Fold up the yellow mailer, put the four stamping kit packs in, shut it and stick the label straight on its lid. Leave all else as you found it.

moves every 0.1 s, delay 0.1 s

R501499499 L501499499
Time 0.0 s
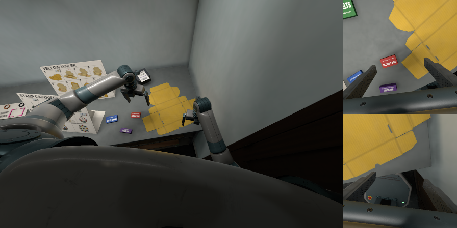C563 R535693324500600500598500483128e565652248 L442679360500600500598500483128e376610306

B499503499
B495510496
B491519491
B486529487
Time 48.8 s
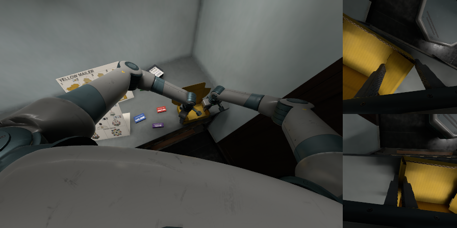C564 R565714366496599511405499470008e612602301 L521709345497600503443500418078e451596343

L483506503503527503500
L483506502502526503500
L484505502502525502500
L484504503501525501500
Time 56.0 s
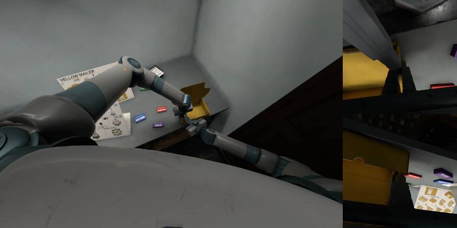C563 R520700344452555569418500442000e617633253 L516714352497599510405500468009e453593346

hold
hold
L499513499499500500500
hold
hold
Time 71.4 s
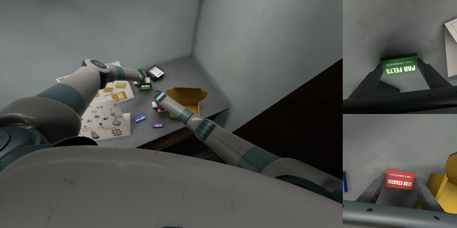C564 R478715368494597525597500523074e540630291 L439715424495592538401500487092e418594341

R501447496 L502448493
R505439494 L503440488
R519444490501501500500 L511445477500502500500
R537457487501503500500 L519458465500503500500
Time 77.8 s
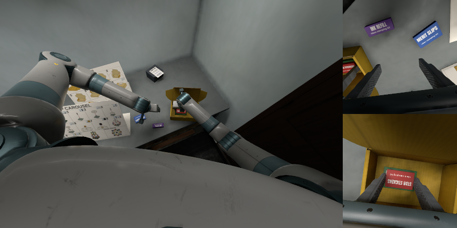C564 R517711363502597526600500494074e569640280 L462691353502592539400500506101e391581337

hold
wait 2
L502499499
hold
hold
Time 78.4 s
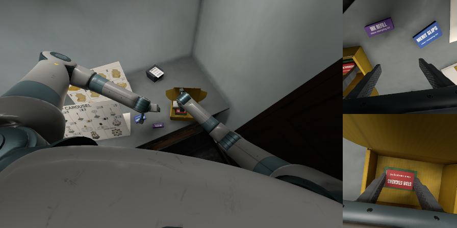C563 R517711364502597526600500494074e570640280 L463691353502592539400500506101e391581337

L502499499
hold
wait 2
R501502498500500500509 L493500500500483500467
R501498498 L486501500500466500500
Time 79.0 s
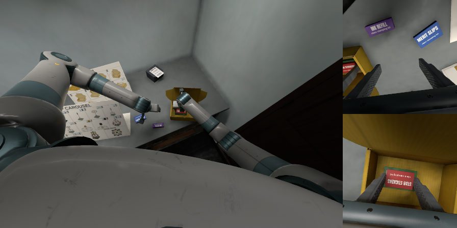C563 R517711364502597526600500494074e570640280 L463691353502592539400500506101e392582337

R501479497502500500500 L480502500500453499500
R500456495504499500500 L479502499500449499500
R495447490505493500500e518498501 L478502498500447499500e507518496
R487452484503484500500 L479502497499447499500
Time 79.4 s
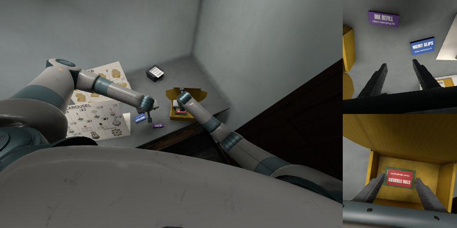C564 R517704362501596528600500495083e571640279 L457692353485593535410501457068e393587335

R475468478501469499500 L479502497499447499500
R464484474499457498500 L480502497499447499500
R457494471498449498500 L480502497499447499500
R454499468497445498500 L481502496500447499500
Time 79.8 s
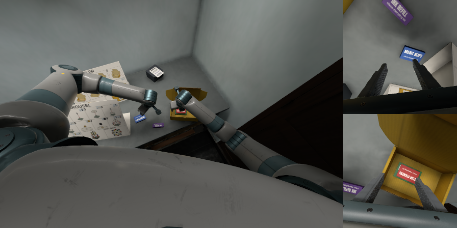C564 R508693356493595529596498529083e577638280 L450692353469593519451501413068e394592334

R454499467497444498500 L482502496500448500500
R454499466497444498500 L483502495499448499500e496508493
R455499466498444499500 L484502496499448499500e493506492
R455499466497444499500 L485502496499450499500e491504492
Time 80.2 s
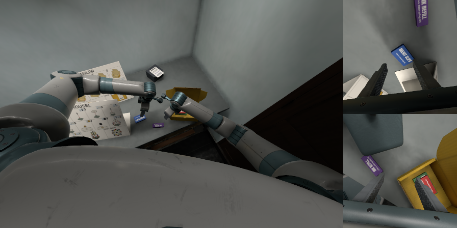C564 R493693345481597517560498580083e578634287 L444693352465594498508501400068e393596331

R456500466497444498500 L490502497500464500500
R459499467497447498500 L495500498500480500500
R472499476498461499500
R486498486
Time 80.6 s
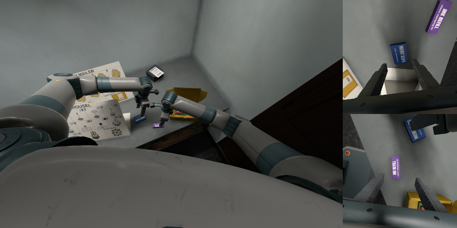C564 R479694335478597501502500600083e572628296 L440694351469594484546500411068e391597328

hold
hold
R500499499
hold
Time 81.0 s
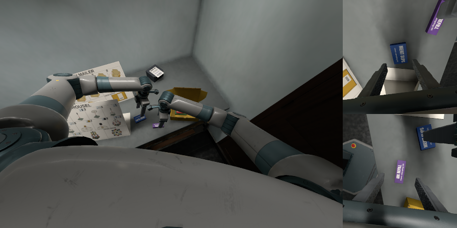C564 R477694333478597498490500599083e569626299 L440694351469594484546500411068e390597328

hold
hold
R500499498 L500499499
hold
hold
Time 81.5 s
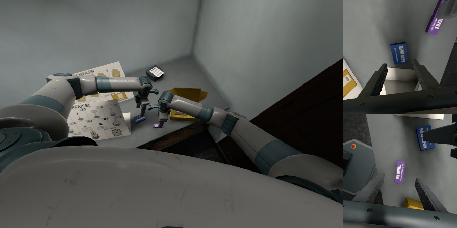C564 R477694333477597497490500600083e569626299 L440694351469594484546500411068e390597328

R497513499500500500464 L496514496500500500505
R493527500 L492529494
R491539500 L489542491
R491541501501501500500 L490545492
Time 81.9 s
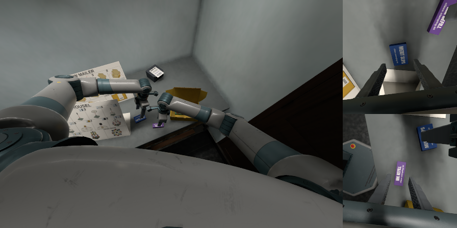C564 R475699333478597497490501600047e567627298 L439700350469594484546500411073e390599327

R494536500 L493543494501499500500
R497530499 L497537496
R500525499 L499524498
R500522499
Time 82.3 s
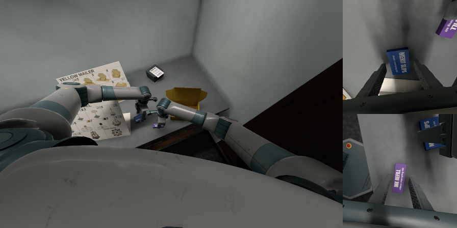C564 R473711333478597498491500600047e563630295 L436714348469594484547500412073e393606324

R501515499 L501503499
hold
R501502500
hold
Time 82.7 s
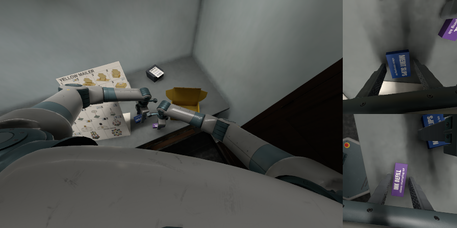C564 R473716333477597498491500600047e561631293 L436716348470594484547500412073e394607323

hold
hold
L500499499
hold
R501498499
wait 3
R501499499500500500497 L501499499500500500497
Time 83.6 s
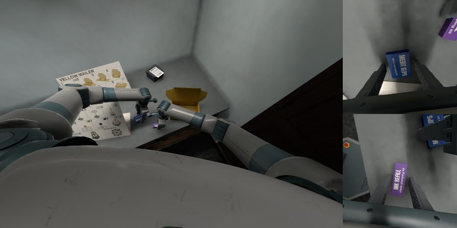C564 R473716333477597498491500600047e561631293 L436716348470594484547500412073e394607323

hold
R501499499500500500497 L501499499500500500497
hold
R501499499500500500497 L501499499500500500497
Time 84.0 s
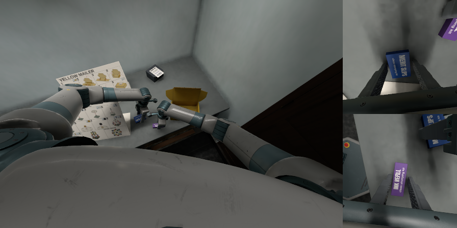C564 R473716333478597498491500600042e561631293 L436716348470594484547500412067e394607323

hold
R500499499500500500497 L500498499500500500497
hold
R500499499500500500497 L500498499500500500497
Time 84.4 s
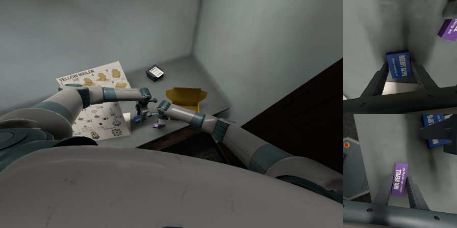C564 R473716333478597498491500600036e561631293 L436716348470594484547500412061e394607323

R501499499 L501499499
R501499499500500500497 L501499499500500500497
hold
L501499499500500500497
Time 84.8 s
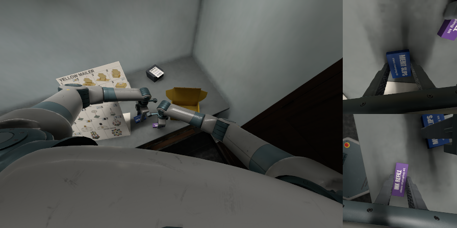C564 R473716333478597498491500600031e560631293 L436716348470594484547500412056e394607323

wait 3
R501496499 L501496499
R501482499 L501483499
R502465499 L502466500
R504447499e517486516 L505449501e487475510
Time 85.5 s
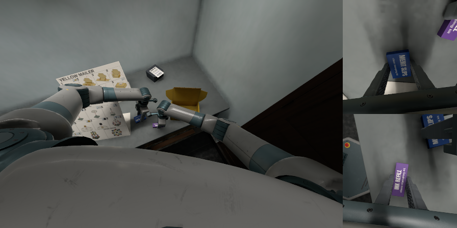C564 R473715333478597498491500600031e561631294 L436715348470594484547500412054e394607323

R508439499500501501500 L509440502500502500500
R522444502500509501500 L518445504500510501500
R539458504500518501500 L530457505500521501500
R559475507501530501500 L545474507500534501500
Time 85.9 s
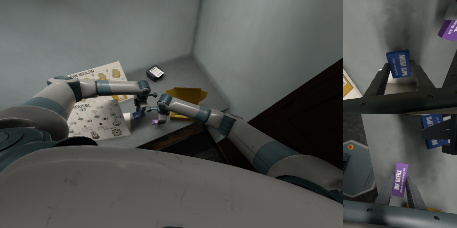C564 R476697333477597499493500600031e568627298 L439698349470594485544500410054e390599327

R574488509501538501500 L557487509500545501500
R584496511501543502500 L566496510500552500500
R587499511502545502500 L569499510500555500500e556499524
R587499512502546502500 L570500511500555500500e555496522
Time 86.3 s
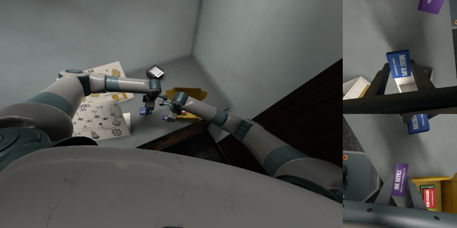C564 R496691337477597509531499595031e587629290 L455692352466594500501500400054e401598334

R587499511502546502500 L571500510500555500500e554494520
R588499512502545501500 L571500510500555500500e552493517
R588500511502545501500 L572501510500556500500e549491515
R588499511502545501500 L573501509500556500500e546489513
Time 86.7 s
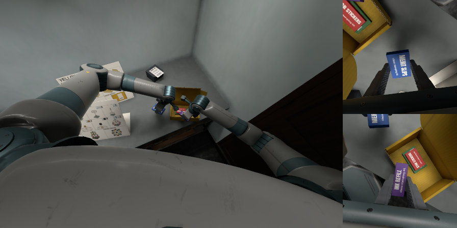C564 R525691341482596521574499567031e604631275 L478692356472594520442500418054e418596341

R588499510502546501500 L573501508500556500500e544487512
R588499510502546501500 L573501507500556499500
R584499509502543501500 L569504507500553499500
R560499506501531501500 L552518507500540499500
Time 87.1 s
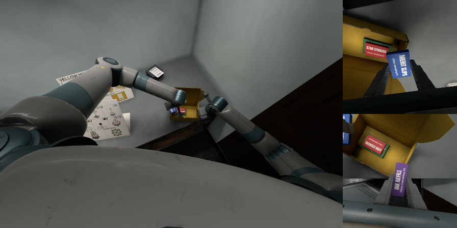C564 R553691345494595529598500522031e614631262 L501693360489594533405499469054e433592345

R533499503501517500500 L532533509500525499500
L514542506
L504539504
L499526501
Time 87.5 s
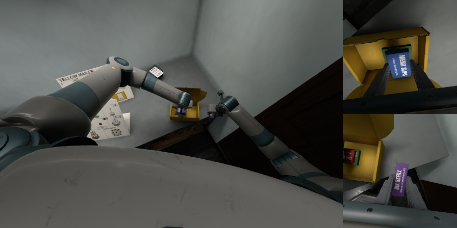C564 R568691347501595531600501494031e617630257 L515701363501594534400499505054e442594344

hold
hold
hold
hold
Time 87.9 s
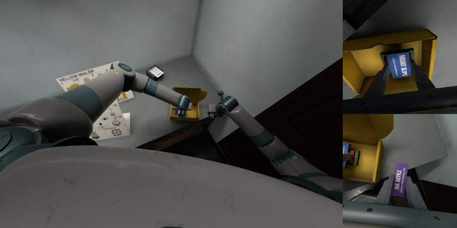C564 R569691347501595531600500494031e618630257 L516708363502594534400500506054e443598342

hold
hold
hold
R498499499 L498499499
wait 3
L499499500500500500514
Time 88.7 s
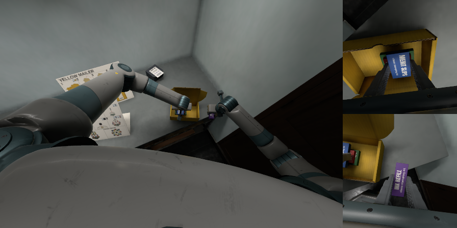C564 R568691347501595531600500494031e617631257 L515708363502594534400500505054e443598342

hold
hold
L500499499
L500497499
L499484498
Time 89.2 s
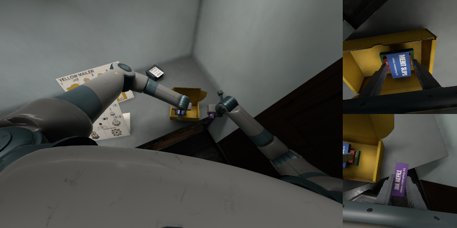C564 R568691347501595531600500494031e617631257 L515708363502594534400500506068e443598342

L499470497
L499458495
R496498500 L494456492
R484499506 L472467490e472476510
